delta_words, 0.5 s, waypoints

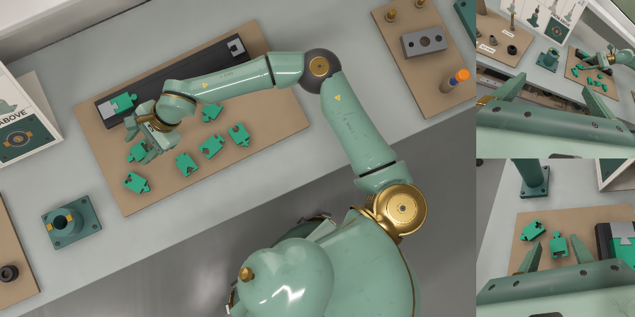R -247 1303 178, -54 74 -40, -60 0 80, 56. L -319 1131 -217, -27 55 79, 83 -27 48, 110. Base. Camera 1363, -1 99 12, 100 1 0

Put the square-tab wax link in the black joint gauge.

R down 28 away 2 cw 1 tipleft 1 L right 0 B500500500
